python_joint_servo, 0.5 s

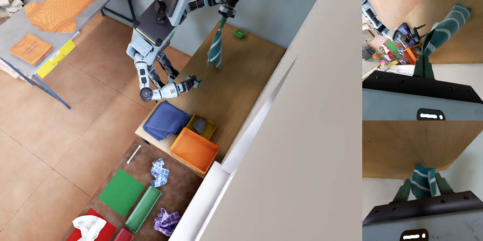R joints 86 52 -76 108 111 -41 -49, 480 -91 135, 8 83 -54, -99 10 0, 61. L joints 138 27 -68 61 124 -106 11, 520 135 538, -5 -56 -82, 66 60 -45, 2. Torso joints 437. Base. Camera 960 -1039 1725, -23 32 -92, 85 53 -3
right.servo_j([1.492, 0.905, -1.329, 1.877, 1.943, -0.722, -0.861])
right.gripper.move(0.061)
left.servo_j([2.412, 0.477, -1.195, 1.057, 2.172, -1.846, 0.194])
left.gripper.move(0.002)
torso.move(0.437)
base.move(0.000, 0.000, 0.000)

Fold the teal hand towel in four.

right.servo_j([1.417, 0.692, -1.277, 1.708, 2.059, -0.755, -1.072])
right.gripper.move(0.052)
left.servo_j([2.415, 0.476, -1.195, 1.056, 2.173, -1.847, 0.196])
left.gripper.move(0.000)
